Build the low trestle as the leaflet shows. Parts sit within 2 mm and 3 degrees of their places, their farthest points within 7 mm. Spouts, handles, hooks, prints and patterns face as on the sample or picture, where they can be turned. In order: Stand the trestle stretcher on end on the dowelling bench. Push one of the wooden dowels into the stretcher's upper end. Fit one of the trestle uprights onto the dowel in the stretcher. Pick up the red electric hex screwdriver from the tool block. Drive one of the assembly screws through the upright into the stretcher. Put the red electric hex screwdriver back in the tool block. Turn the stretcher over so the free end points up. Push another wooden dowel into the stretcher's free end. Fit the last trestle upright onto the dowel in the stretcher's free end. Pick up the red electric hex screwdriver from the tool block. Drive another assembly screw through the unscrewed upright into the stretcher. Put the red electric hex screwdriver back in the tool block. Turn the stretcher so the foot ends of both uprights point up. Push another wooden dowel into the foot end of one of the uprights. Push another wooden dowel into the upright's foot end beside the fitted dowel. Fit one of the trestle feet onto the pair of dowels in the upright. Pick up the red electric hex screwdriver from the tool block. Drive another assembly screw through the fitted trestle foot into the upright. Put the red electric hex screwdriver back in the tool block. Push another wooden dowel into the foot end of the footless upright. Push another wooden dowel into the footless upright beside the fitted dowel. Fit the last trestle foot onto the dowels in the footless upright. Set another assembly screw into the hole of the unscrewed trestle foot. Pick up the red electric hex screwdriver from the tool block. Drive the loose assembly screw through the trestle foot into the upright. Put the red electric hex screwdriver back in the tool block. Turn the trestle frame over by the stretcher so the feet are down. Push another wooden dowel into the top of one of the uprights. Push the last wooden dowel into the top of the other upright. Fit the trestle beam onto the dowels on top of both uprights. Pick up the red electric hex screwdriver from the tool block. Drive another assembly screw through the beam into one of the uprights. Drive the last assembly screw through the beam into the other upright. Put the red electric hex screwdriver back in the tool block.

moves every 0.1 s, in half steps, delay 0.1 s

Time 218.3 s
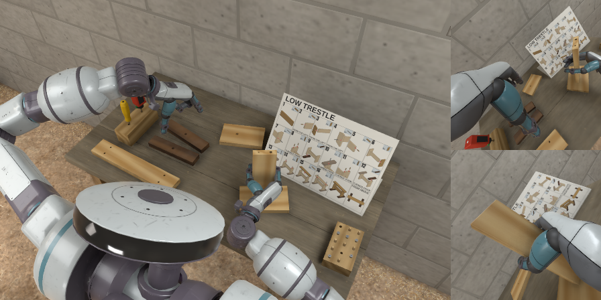C550 R514768452482501598598501518024t523529651i530580650m507567650e577789319 L450723469500600500423500437085t521514652i522371653m508446593e320693429

Rt503541486i499485497m500489496 L519500488500502500500t500489502i500505502
L538500478502502500500t500487501i500508502
L560500465504504501500t500488500i500510501
L577500455504504501500t500490500i500510500
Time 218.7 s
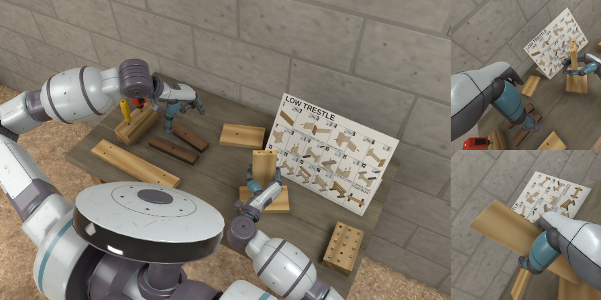C550 R514767452482501598598501518025t522528651i529580650m506567650e577789318 L456723465500600501422500437068t521501653i522378655m508446593e326691434

L588500449504504501500t500490500i500509500e571468554
L591500448504504501500t500491498i500509500
L589500447506504501500t501490492i500510499
L589500447506504501500t502489484i500511493e595466551
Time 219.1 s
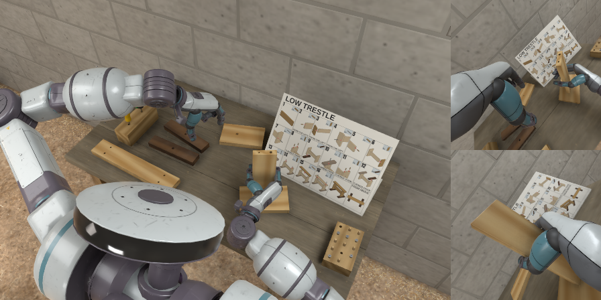C550 R514767452482501598598500518025t522528651i529580650m506567650e577789319 L475723455498600504420501440049t522488652i522391655m508446593e343685447

L591500448504506501500t502490483i501510488e600462547
L591500448504506501500t501494488i502509484
L589504447504504501500t501493495i503508487
L589508447504504499500t500492498i502509493e609474532
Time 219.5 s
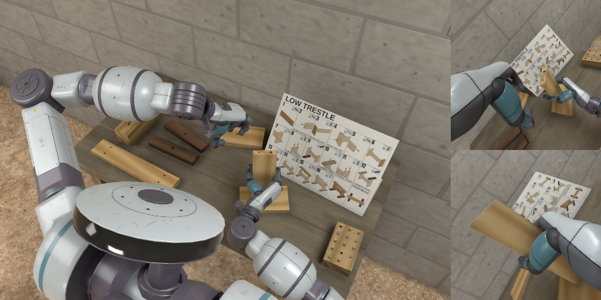C550 R514767452482501598598500518025t522528651i529580650m506567650e577789319 L494723443497600508418502443029t524476634i524406639m508446593e366677456

L589512447504506499500t500490499i501509498e609474526
L588518449506506501500t500494500i501510500e614480523
L586526449506504501500i501510500e619490518
Rt503543485i500484497m501490496 L584532450504504499500t500496500i500505500e615496511
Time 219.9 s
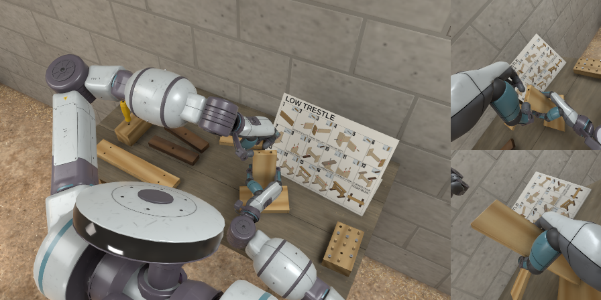C550 R514767452482501598598500518025t522528651i529580650m506567650e577789319 L516727431496599512416503446013t524466634i526419636m508446593e392673461

L583538452504506499500t500493500i501505500e609502508
L579544453504506499500t500504499i500502499e611508502
R500500500500500500500 L577552455504504499500t501502499i501505499m500500498e610514498
L574556456506504499500t500501500i500502500m500499500e606520495
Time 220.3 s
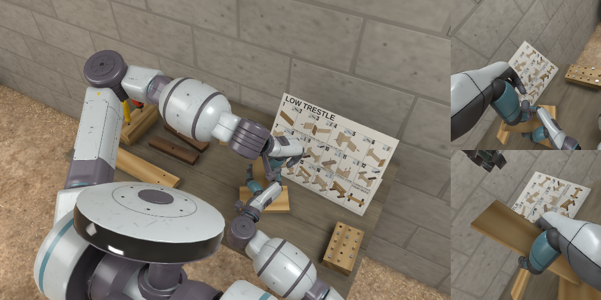C550 R514768452482501598598501518025t522529650i529581651m507567650e576789319 L532735422496599515414505449009t524465633i526423635m508446593e416674462

L572560456506506499500t500497500e603524490
L572558456504506499500t500496500e598526486
L574558458504504499500t500495500e597526482
L574558458504504499500t500499499i500502499m500500499
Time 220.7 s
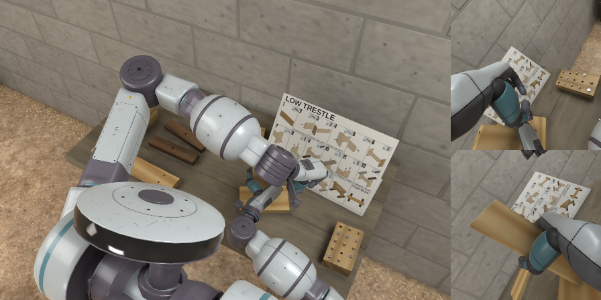C550 R514768452482501598598501518025t522529650i529581651m507567650e577789319 L548748413496598519412506452006t525462633i527425635m508445593e439679459

L572560456504506501500t500499500i500499500m501500500
Rm500491497e500498500 L572558458504506499500i500501500e589534470
L572560458506506499500t500498499i500502499m500500499e586532467
L572560458t500499500i500499500m499500500e583534464
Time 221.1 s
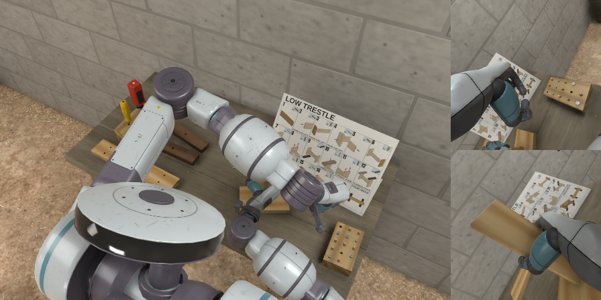C550 R514767452482501598598501518025t522529650i529581651m506567650e577789319 L566762402496597523410507456004t524460633i527426635m509445593e459686453

L572560456504504499500t500499500i500499500e579536461
L569560459504506499500m500500501e573540460
L559564467504504499500e565542460
L543566475504502499500e543566473
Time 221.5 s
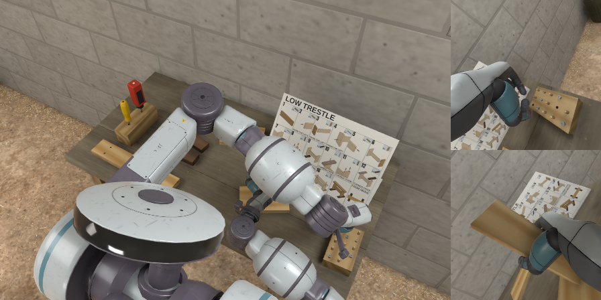C550 R514767452482501598598501518025t522529650i529581651m506567651e576789319 L580774394496597526409507459004t525459633i527425635m508445593e476695443

L524554487e514584493
R500500500 L504542499500502498500e495580503
L499522504e490544506
hold
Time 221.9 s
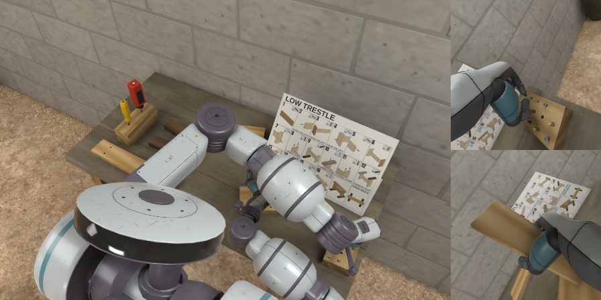C550 R514767452482501598598501518025t522529650i529581651m506567651e577789319 L584784392497596527409508460004t525459633i527425635m508445593e477709442

hold
hold
hold
hold
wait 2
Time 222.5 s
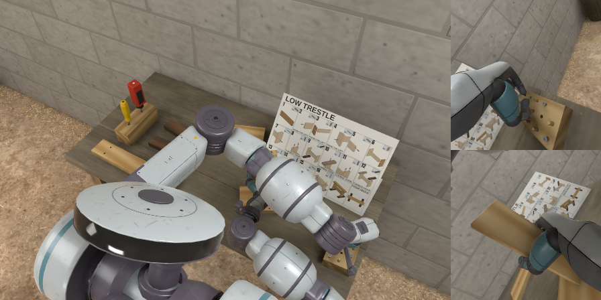C550 R514767452482501598598501518025t522529650i529581651m506567651e577789318 L584785392497596527409509460004t525459633i527425635m508445593e477709442

hold
L498500501
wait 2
L500504498
L502516492e501534496
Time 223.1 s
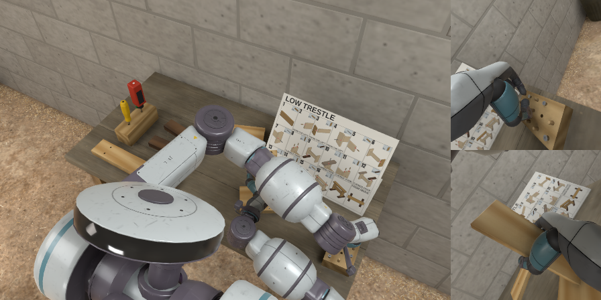C550 R514767452482501598598501518025t522529650i529581651m506567651e577789318 L584785392497596527409509460004t525459633i527425635m508445593e477710443

L503528488e499562494
L502534492e497554495
L501532496e495550495
L500524498e493550494
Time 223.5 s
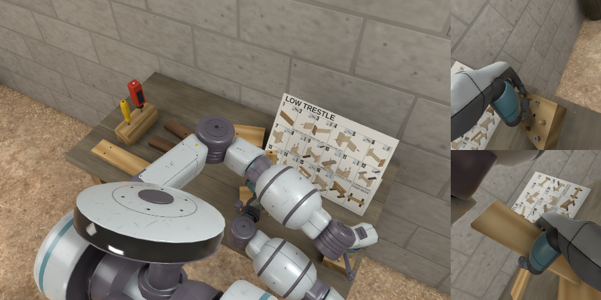C550 R514767452482501598598501518025t522529650i529581651m506567651e577789318 L584792390497596527409508460004t525459633i527425635m508445593e477721441

L500518498e493542496
L500510500
Rt502543485m500491497 L500504500
Lt500500501
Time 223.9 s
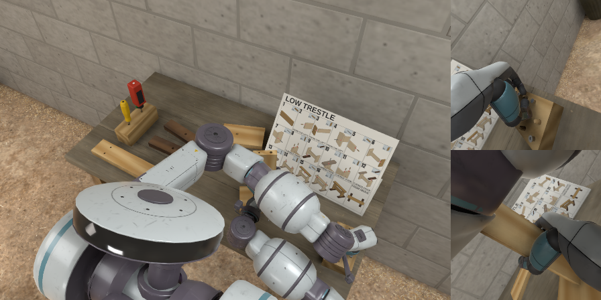C550 R514767452482501598598501518025t521529650i529581651m506567651e577789318 L584794390497596527409509460003t524459632i527425635m508445593e476727441

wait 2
L500502500i499499501
L502500499t500499501i500501501
Lt500496501i500505501
Lt500495500
Li501506500
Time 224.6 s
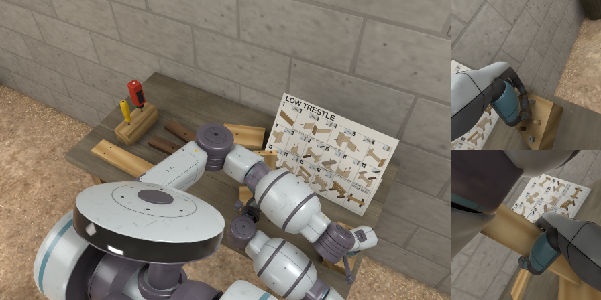C550 R514767452482501598598501518025t521528650i529581651m505567651e577789318 L585793390497596527409509460000t524457633i527427636m508445593e476726441

Lt500496500i501506500
Lt500501499i500501499
Lt501498498i501502498m500500498
Lt501496497i501504497m500501496
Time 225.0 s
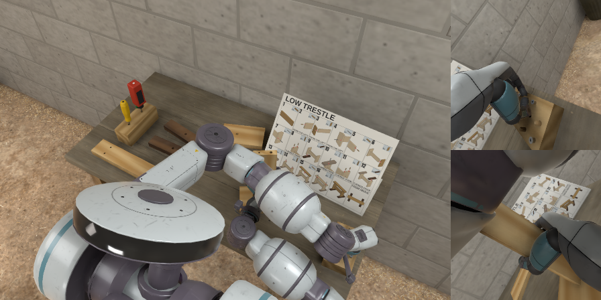C550 R514767452482501598598501518025t521529650i529581651m505567651e577789318 L585793390497596527409509460000t524455633i527430636m508445593e476726441

hold
Lm500500496
Lt501498500i500502500m500500496
Li500501500m500500496
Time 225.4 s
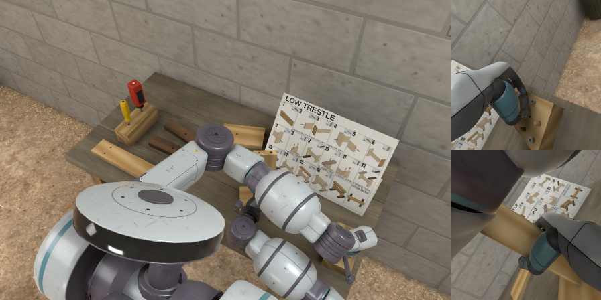C550 R514767452482501598598501518025t521529650i529581651m505567651e577789318 L584793390497596527409509460000t524454632i528431635m509446588e476726441

Lm500500496
L500500500t500497499i500502499
L500490500m500499497
L500478500t500498499
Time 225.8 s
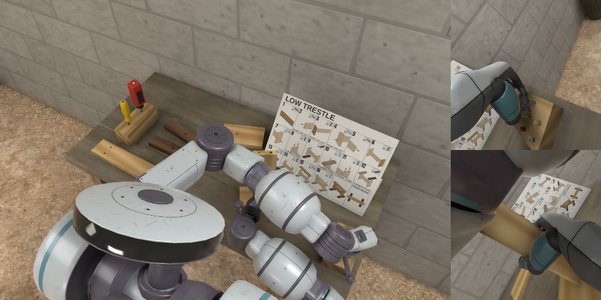C550 R514767452482501598598501518025t521528650i529581651m505567651e577789318 L584793390497596527409508460000t524455633i527431635m509446583e476726441

L500472500m500499500
L500474500m500500502
L500484500
Lm500501502
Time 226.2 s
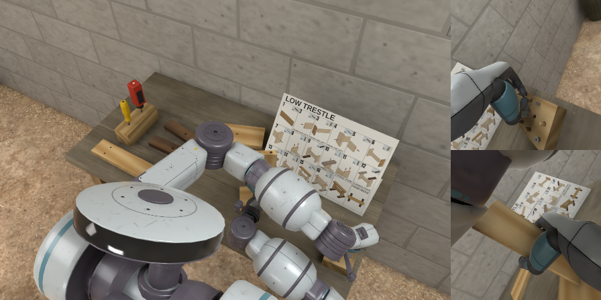C550 R514767452482501598598501518025t521529650i529581651m505567651e577789318 L584787390497596527409509460000t524455633i527431635m509445584e476724441

hold
hold
L500480502
L497456505e496470509
L485430513e485454519
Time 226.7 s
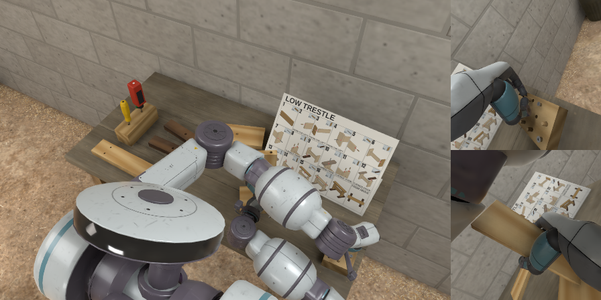C550 R514767452482501598598501518025t521528650i529581651m505567651e577789319 L584784390497596527409509460000t524455633i527431635m509446585e476721442

L474412521500502500500e473448526
L467402527e466446529
L464400528500502502500e462444530
L464402528500502502500t501498499i500502500e463444526
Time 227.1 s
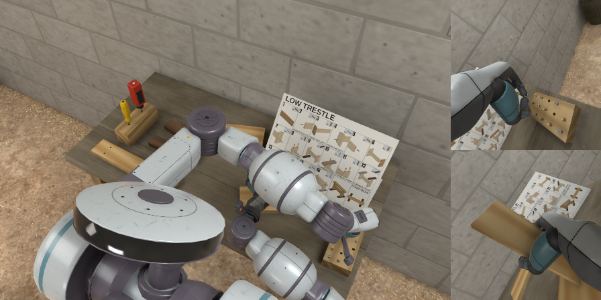C550 R514767452482501598598501518025t521529650i529581651m505567651e577788318 L578765394498596527408509461000t524455633i527431635m509446585e469710448

L461406532500502502500t501497499e457446527
L452412538500502500500i501503499m500499499e443450532
L444416544500502500500t501496498i501504498m500499498e435454532
L436428551500502502500m500499497e424462533
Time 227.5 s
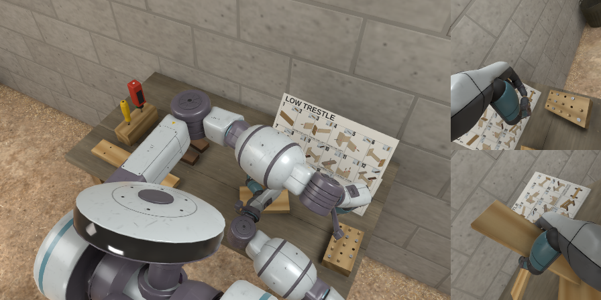C550 R514767452482501598598501518025t521529650i529581651m505567651e577788318 L569745402499596527408509463000t524454633i527431636m509445584e457699455

L431438557500502502500e414466533
L425452562500502502500
Ri501484497 L421460563500504502500
L419470565e391490527
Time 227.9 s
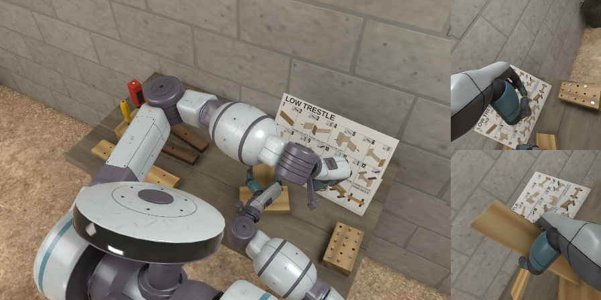C550 R514767452482501598598501518025t521529650i529581651m505567651e577788318 L553732414499596527407509465000t524454633i528431636m509445582e436694462

L418474567500502500500
L418472567500502500500
L418472567500502502500t500498499i500502499e387496510
L421476565500502502500m500500501e390494502
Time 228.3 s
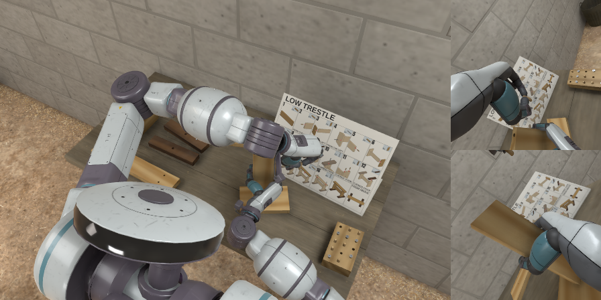C550 R514767452482501598598501518026t521529650i530582651m505567651e577789318 L535726429500596527406509467000t524454633i528431636m509445582e411693466

L428480559m500501502e400498499
L452500538
L477518519500500502500m500500502
L494516507
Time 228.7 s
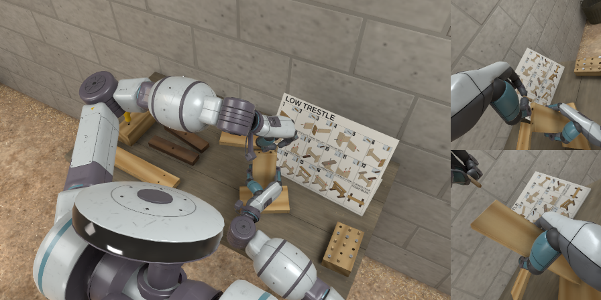C550 R514767452482501598598501518026t521529650i530582651m505567651e577788318 L522724439500596527406509468000t524455633i527431636m509446583e395695465

hold
hold
L500500500
Lt501497499i501503499m500500501
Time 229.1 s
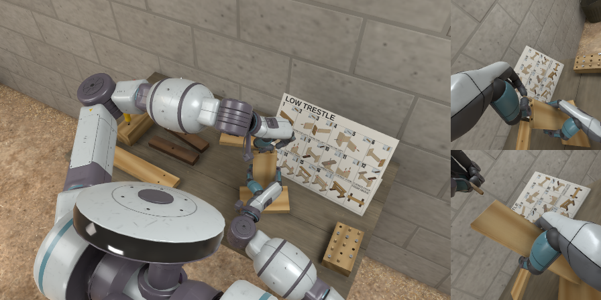C550 R514767452482501598598501518026t521529650i530582651m505567651e577788318 L522726439499596527406508468000t524455633i527431636m509445584e395695465

Lt501495498i501505498m500500499
Lm500500497
Lm500500496
Lm500500496
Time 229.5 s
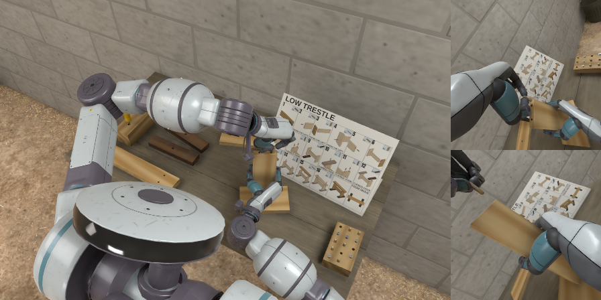C550 R514767452482501598598501518026t521529650i530582651m505567651e577788318 L522726439499596527406508468000t524454633i527431636m509445582e395695465

hold
hold
L495506511499500496500
L491512522498500491500
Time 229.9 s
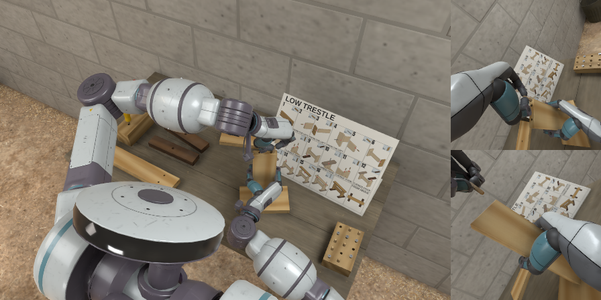C550 R514767452482501598598501518026t521529650i530582651m505567651e577788318 L522726440500596527406509468000t524454633i527431636m509445579e394696465

L488518524t501494498m500499499
L492520517499500496500t501495498
L498518508
L501512504500500498500
